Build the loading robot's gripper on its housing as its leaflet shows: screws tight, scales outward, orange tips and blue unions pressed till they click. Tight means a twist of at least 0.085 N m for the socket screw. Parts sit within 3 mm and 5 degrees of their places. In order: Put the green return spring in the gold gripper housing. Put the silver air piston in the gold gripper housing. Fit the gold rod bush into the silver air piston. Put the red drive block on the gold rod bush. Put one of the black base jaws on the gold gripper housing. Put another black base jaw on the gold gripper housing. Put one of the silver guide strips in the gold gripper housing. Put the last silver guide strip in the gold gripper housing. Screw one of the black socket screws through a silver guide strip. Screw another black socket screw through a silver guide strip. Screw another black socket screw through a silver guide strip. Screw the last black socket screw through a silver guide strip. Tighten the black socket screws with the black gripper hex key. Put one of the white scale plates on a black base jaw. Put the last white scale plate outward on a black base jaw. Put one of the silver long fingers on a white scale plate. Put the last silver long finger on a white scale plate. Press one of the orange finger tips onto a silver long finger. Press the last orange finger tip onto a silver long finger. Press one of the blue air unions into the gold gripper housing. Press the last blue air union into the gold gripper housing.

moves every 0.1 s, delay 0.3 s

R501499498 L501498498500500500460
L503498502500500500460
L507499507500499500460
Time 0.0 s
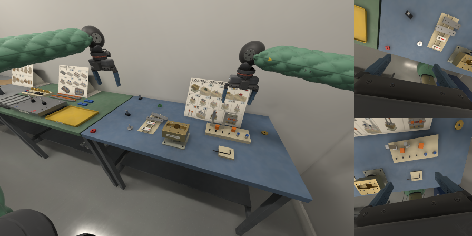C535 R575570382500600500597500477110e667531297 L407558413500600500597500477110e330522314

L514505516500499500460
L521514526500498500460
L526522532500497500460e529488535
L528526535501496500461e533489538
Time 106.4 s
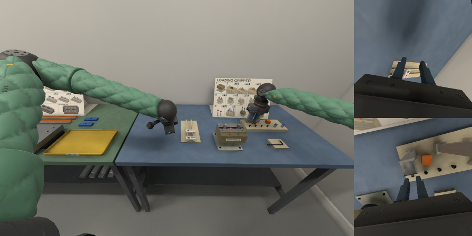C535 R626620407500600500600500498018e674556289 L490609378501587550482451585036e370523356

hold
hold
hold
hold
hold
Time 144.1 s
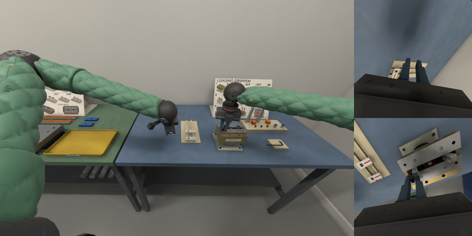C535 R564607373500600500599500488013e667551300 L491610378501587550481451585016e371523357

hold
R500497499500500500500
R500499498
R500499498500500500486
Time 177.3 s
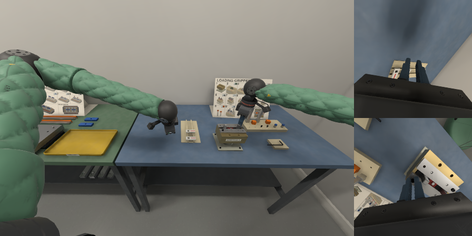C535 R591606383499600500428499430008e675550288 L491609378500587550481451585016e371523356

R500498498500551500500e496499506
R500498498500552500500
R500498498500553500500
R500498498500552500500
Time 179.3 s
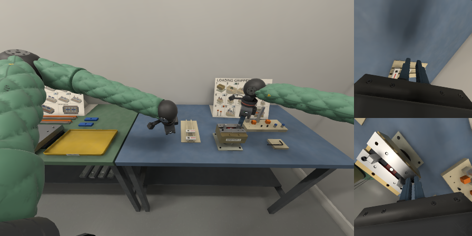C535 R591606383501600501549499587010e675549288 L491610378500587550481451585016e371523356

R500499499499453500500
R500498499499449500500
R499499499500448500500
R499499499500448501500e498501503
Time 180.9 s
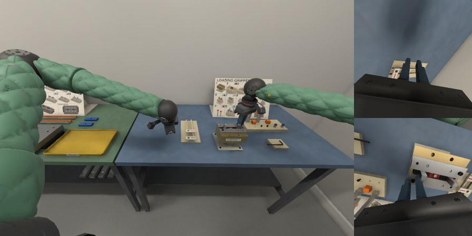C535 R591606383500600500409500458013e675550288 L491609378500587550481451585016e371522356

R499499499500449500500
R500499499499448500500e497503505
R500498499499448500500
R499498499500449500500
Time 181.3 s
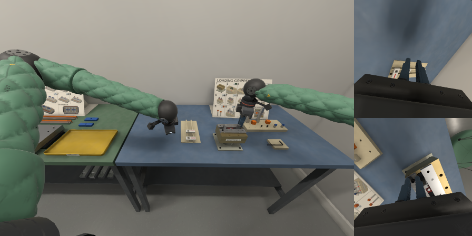C535 R591606383500600500467500406013e675552288 L491610378500587550481451585016e371523356

R499499499500448500500e497503505
R500499499500448500500
R500498499500448500500
R500498499500449500500e497502504 Le502503501
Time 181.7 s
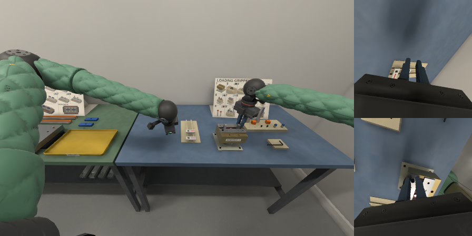C535 R591606383500600500544499410013e675552289 L491610378500587550481451585016e371523356

R500498499500448500500
R499498499500448500500
R499498499499459500500
R500499499500481500500
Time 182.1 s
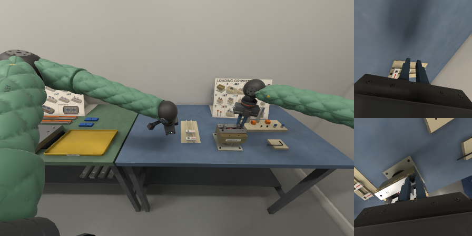C535 R591606383500600500598500479013e675552288 L491610378500587550481451585016e371523356

R500499499500496500500
hold
R499498499
R499498499500500500487
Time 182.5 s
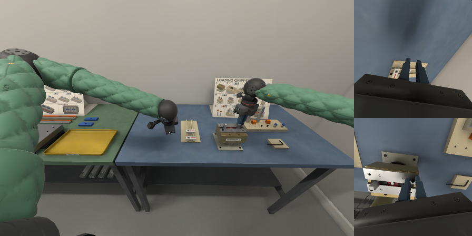C535 R591606383500600500594500534013e675553288 L491609378500587550481451585016e371522356

hold
hold
hold
hold
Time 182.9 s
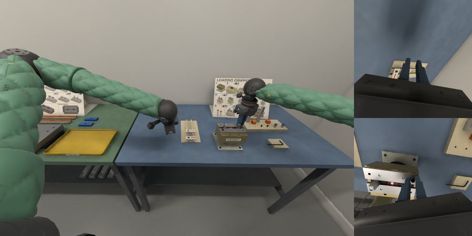C535 R591606383500600500594500535010e675553288 L491609378500587550481451585016e371522356

hold
R500499499500512500500e497500505
R500499499500533500500 Le503505503
R500499499501547499500e496499506
R500499499500552499500
R500499499500551500500
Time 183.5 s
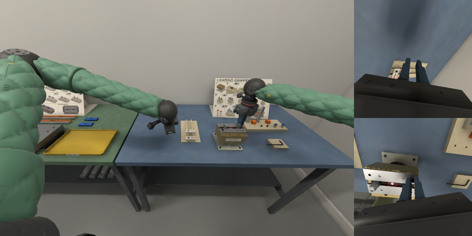C535 R591607383500600500596500527008e675553288 L491610378500587550481451585016e371522357

R500499499501552500500e498502503
R500499499501553500500
R500499499500552500500
R500498499500551500500e497501505
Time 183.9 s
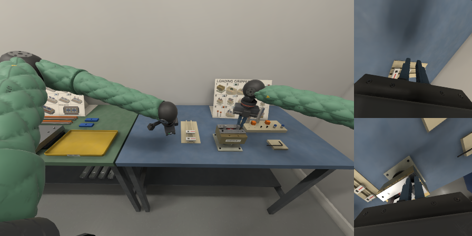C535 R591607383500600499589499455008e675554289 L491611378500587550481451585016e371524357

R500499499500552500500
R500499499500552500500e498499503
R500499498500551499500
R500499498500552499500
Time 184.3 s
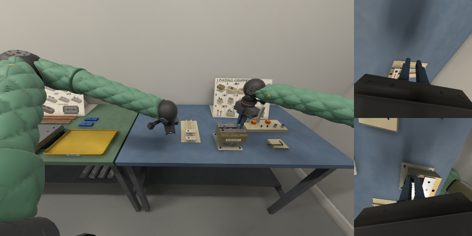C535 R591607383500600499529500404008e675553288 L491610378501587550481451585016e371523357

R500499498500552499500
R500499498500552500500e497499505
R500499498500553500500
R500499498500553500500
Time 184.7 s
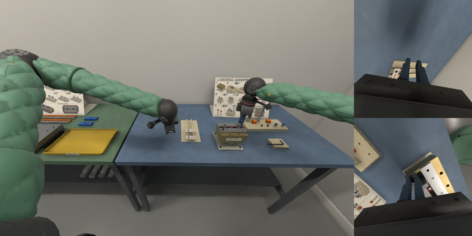C535 R591605383500600500452500412008e675551288 L491609378501587550481451585016e371522356

R500498498500552499500
R500498498500552499500e497499504
R500499498500552500500
R500499498500551500500
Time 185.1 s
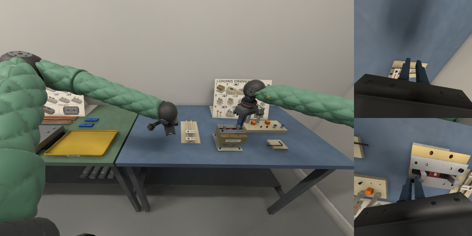C535 R591608383499600500404499473008e675552288 L491611378500587550481451585016e371524357

R500499498500553500500
R499499498500552500500e497498505
R499498498500552500500
R499499498500552500500
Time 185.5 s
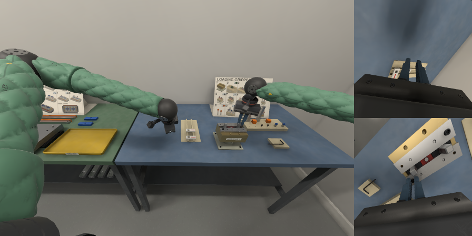C535 R591605383500600500413499550008e675549288 L491608378501587550481451585016e371522356

R499499498500552500500
R499499498500552500500e497501505
R499499498500551500500
R499499498500541500500
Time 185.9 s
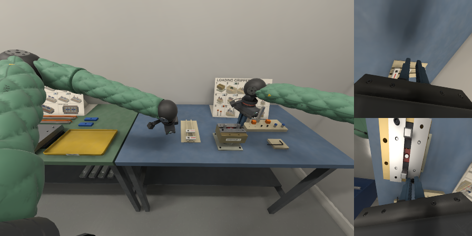C535 R591606383500600501475499597008e675549288 L491609378500587550481451585016e371523356

R499499499500519500500
hold
hold
R499498499500500500510
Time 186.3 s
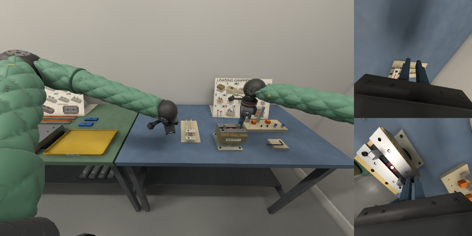C535 R591606383500600501546499589008e675549288 L491610378500587550481451585016e371523356

R499498499500500500505
hold
hold
hold
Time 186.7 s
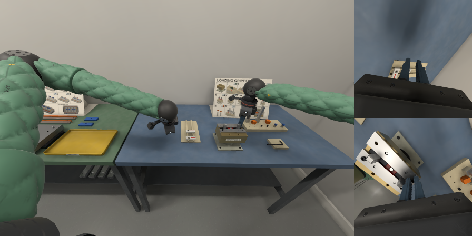C535 R591606383501600500549499587012e675549288 L491610378500587550481451585016e371523356

R500499499
hold
hold
R499498499500497500500
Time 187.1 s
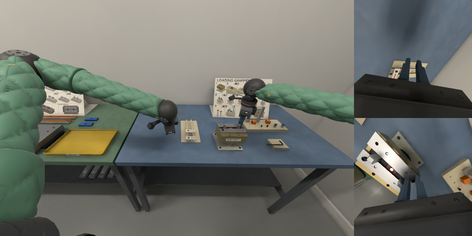C535 R591606383500600500549499587013e675549288 L491610378500587550481451585016e371523356

R499498499500478500500e497501505
R500499499500458500500
R500499498500450500500
R500499498500448500500e498503503
R500498499500447500500
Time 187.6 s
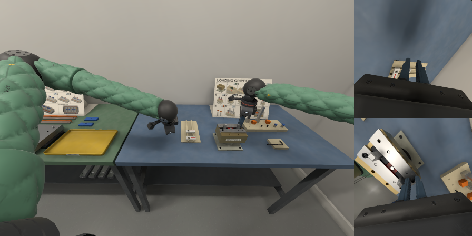C535 R591606383500600500536499593013e675550288 L491610378500587550481451585016e371523356

R499498499499447500500
R499498500500448500500e497501505
R499499499500449500500
R500498499500448500500
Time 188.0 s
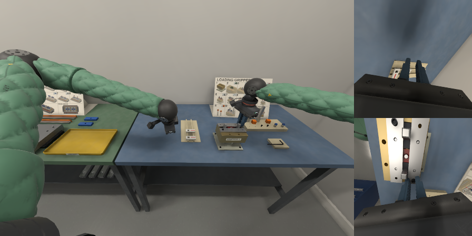C535 R591605383500600500460500592013e675549288 L491609378500587550482451585016e371522356

R500498499500448500500
R500499499500447500500e498503504
R499499499500448500500
R499498499500448500500
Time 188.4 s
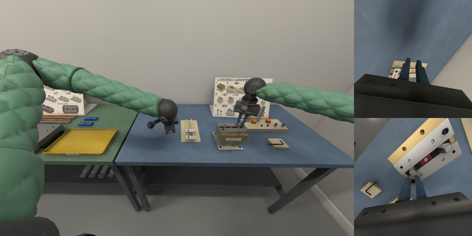C535 R591605383500600500407500536013e675549288 L491608378500587550481451585016e371522356

R499499499500449500500
R499498499500448500500e496501506
R500499499500448500500
R500498499500448501500
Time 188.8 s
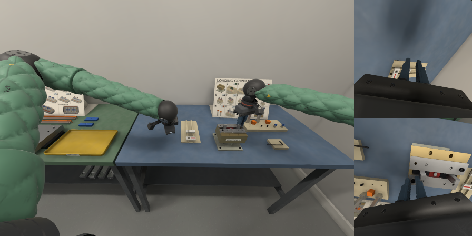C535 R591607383500600500409500458013e675551288 L491610378500587550481451585016e371523357

R500499499499448500500
R500499499500448500500e496502506
R499498499500448500500
R499498499500448500500
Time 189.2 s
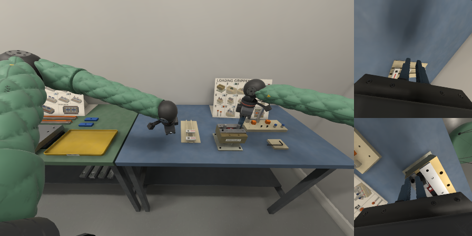C535 R591607383500600500467500406013e675552288 L491610378500587550481451585016e371523357

R499499499500449500500e497502505 Le502502501
R500498499500448500500
R500498499500449500500
R500498499500449500500
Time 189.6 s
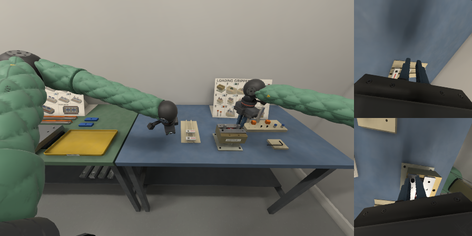C535 R591607383500600500544500410013e675553288 L491610378500587550481451585016e371523357

R500499499500449500500e496501506
R499499499500449500500
R499498499500452500500
R500499499500471500500
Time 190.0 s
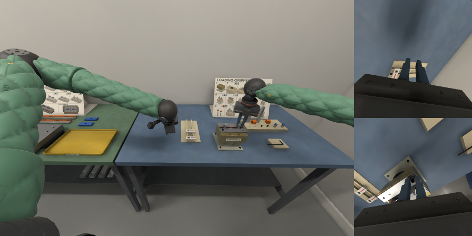C535 R591606383500600500595500469013e675552288 L491609378500587550481451585016e371522356

R500498499500489500500
hold
hold
R499498499500500499486
